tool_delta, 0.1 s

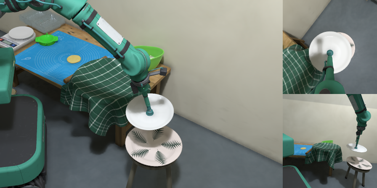R 91 1002 1061, 24 96 17, 28 10 -96, 0. Camera 1457, 3 65 76, 100 -5 0

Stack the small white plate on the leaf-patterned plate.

R494533542493493504500
